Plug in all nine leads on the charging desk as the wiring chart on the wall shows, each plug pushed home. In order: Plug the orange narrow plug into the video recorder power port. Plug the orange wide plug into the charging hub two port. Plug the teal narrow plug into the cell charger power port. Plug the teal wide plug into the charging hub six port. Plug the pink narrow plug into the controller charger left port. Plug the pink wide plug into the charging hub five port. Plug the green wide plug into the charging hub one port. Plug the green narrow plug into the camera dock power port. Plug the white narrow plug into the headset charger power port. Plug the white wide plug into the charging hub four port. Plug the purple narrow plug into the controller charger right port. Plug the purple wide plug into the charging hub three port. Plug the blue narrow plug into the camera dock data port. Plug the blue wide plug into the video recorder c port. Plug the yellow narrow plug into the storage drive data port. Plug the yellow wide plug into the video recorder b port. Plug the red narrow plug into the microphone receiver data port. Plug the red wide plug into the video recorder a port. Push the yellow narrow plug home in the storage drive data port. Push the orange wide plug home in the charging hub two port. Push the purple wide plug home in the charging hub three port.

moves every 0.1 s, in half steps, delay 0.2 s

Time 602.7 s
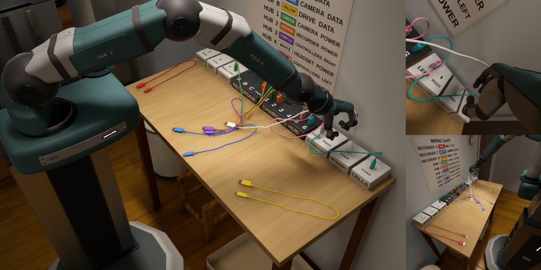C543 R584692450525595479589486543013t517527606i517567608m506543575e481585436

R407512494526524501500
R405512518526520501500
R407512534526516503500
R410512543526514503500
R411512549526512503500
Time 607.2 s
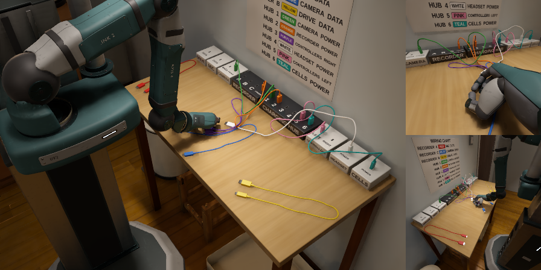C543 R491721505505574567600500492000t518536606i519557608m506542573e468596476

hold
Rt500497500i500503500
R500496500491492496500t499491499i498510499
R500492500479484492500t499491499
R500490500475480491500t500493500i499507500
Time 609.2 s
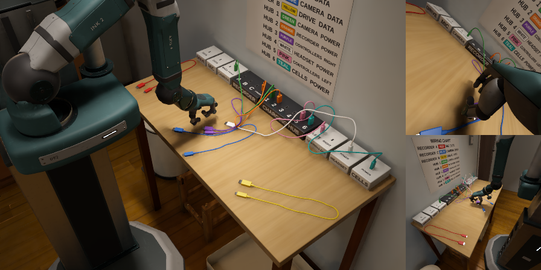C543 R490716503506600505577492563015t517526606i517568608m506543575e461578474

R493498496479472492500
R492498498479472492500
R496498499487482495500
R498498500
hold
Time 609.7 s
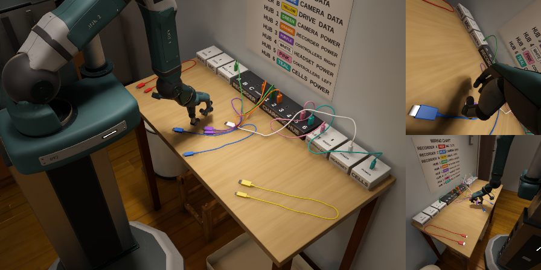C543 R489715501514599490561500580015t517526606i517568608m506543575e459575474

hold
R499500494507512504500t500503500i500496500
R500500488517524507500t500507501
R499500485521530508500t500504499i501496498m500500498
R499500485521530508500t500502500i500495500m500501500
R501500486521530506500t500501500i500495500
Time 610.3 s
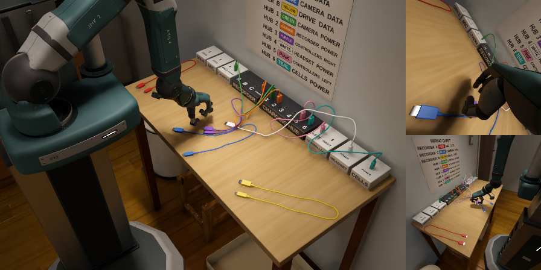C543 R489715500509599496569496572009t517530607i517565608m506543575e460576473

R501500484523530507500i500496501m500500501
R499500484523530507500t500503500i500496500
R499500485523528509500t500503500
R499502485523528509500t500504500i500498500
R499502484523528507500t500501499i500498499
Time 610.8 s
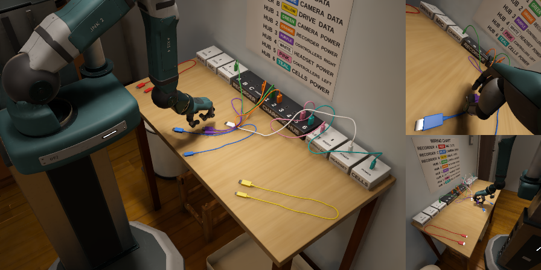C543 R488715497504599515587489549004t517532607i518559608m506543574e463579471

R499500484523528507500t501505497i501494497m500500498
R499500485523528507500t500501500i500500499m499500500
R501500486525526507500t500502499i500498499m500500499
R501500486525526507500t500499502i500503502m500500501
R499502484525526509500
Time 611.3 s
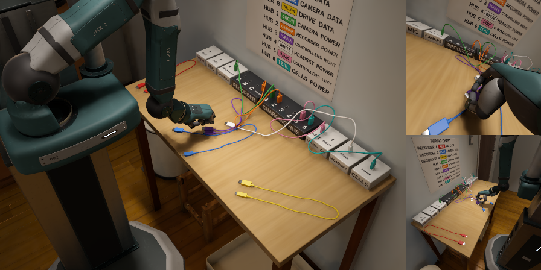C543 R488715494503593536597489522000t518537605i519556606m506543574e467583470

R499500484525526507500t500499501i500502501
R499500485527526507500
R499502485527526507500
R499502485527524507500
R499500485525522507500
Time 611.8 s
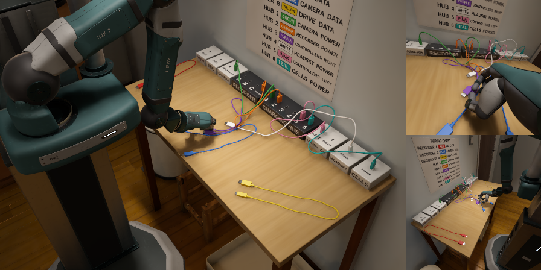C543 R488715491507583556600494496000t518536607i519558608m506543574e470589469

R500500490515514505500
hold
hold
hold
R510506510
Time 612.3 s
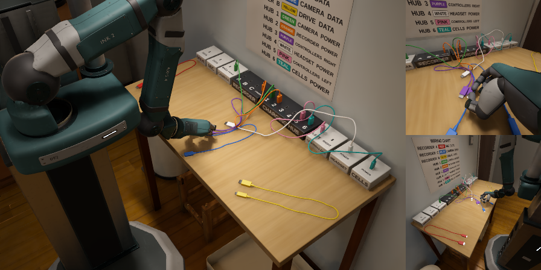C543 R488715489512575566598500482000t518536607i519558608m506543574e472592468

R522512523
R524516525500498500500
R519518518500498498500
R510520510
R504518503
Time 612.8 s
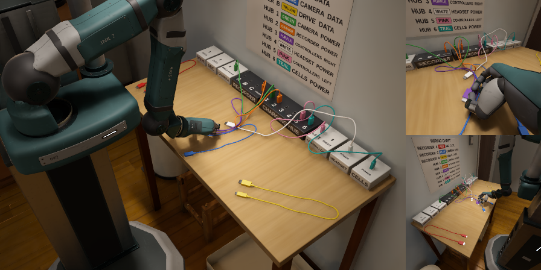C543 R492717493511574566599500484000t518536607i519558608m506543574e472594470

R500514500
R500510498
Ri499501501
hold
hold
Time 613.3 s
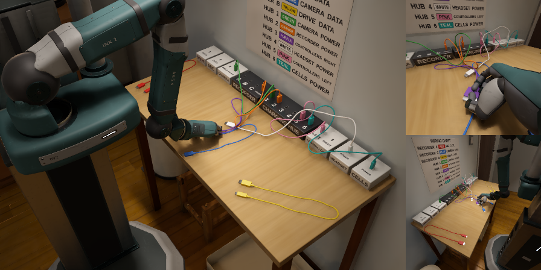C543 R493721494512574566599499484000t518536606i519557607m506543574e472598470

R498506500i499502502
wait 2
R499506506i499503503
R500506510500498502500
R501508516
R500508520500496502500t499501500
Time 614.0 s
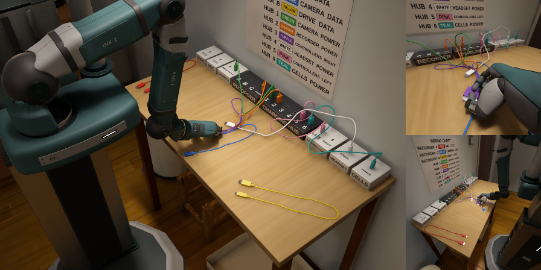C543 R493721495511574566599499484000t518536606i519557607m506543574e472597470

R496508528500494500500i499504503
R492510531500492500500i498504504
R487510536500492502500i498504504
R484510538500492502500i498504504
R489510526500494502500t501499500
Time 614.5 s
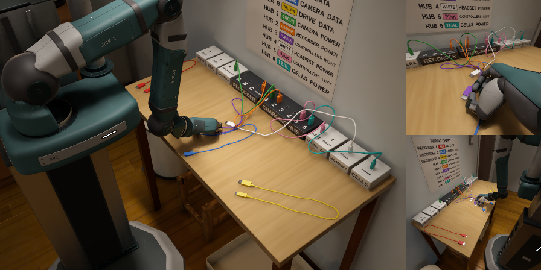C543 R493721500509574567599498489000t517537606i519557607m506543574e470597474

R493510515
Ri500499499
hold
R498500502498498500500t500494500i500505498
R500496500489492496500t500492500i499509498
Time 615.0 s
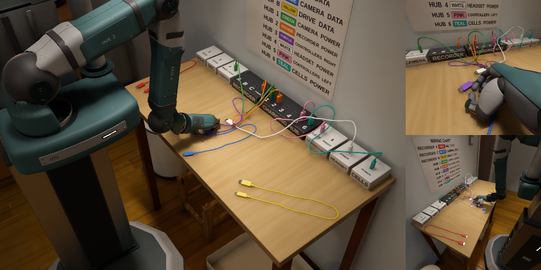C543 R491722504506574567600499492001t518536606i518560610m506543574e468598476

R500492500479484492500
R500490500473480491500i500503500
R500490502473478491500i500499500
R500488502473478491500
R500488502473478491500
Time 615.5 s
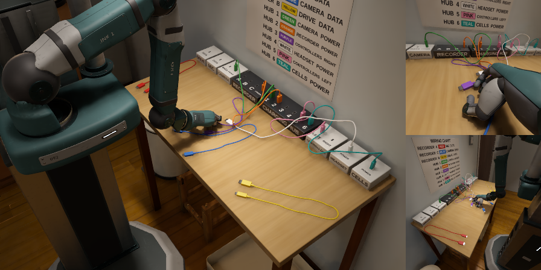C543 R491721504503583555600493505012t518528606i517568608m506543574e467592475

R502490502476476489500
R500490502476476489500
R500490500475476491500
R500490500475476491500
R502492502477476491500
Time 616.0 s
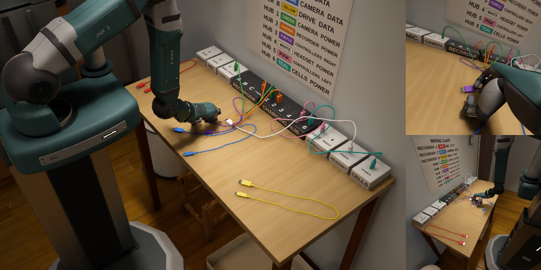C543 R491719503502594535595488529012t518528606i517566608m506543574e465585474

R502492502477476491500
R502492502477474493500
R504492503477474493500
R505494505477474491500
R505494505477474491500
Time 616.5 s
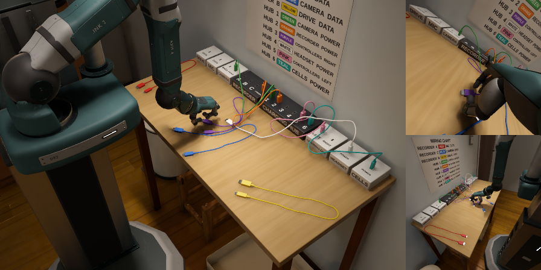C543 R492717503504599514585489552012t518528606i517566608m506543574e462580474

R505494503477474491500
R505496503479474492500
R507498505479472494500
R507498505479474494500
R504498503489484496500
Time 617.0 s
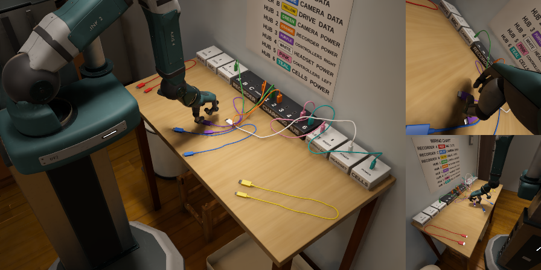C543 R493716503511599496568496573012t518528606i517566608m506543574e460577474

hold
hold
R500500500500500500500
hold
R500502498498496498500
